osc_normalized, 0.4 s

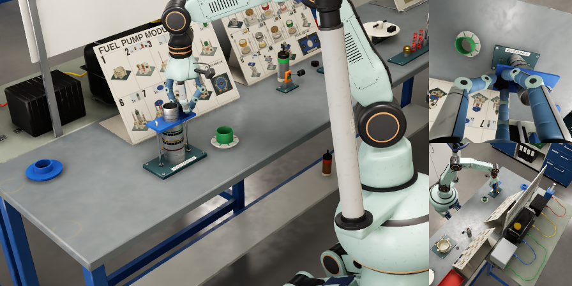R 373 296 154, 0 0 -100, 32 95 0, 19, tips 0 -16 145, 18 0 145, -11 15 144. Base. Camera -765 1224 910, 64 -57 -51, -69 -72 -5

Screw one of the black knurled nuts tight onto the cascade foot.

[-0.006, -0.001, 0.000, 0.013, -0.006, -0.033, 0.76, 0.006, 0.005, 0.001, -0.007, 0.020, 0.000, -0.009, -0.015, -0.006, 0.000, 0.000, 0.000]
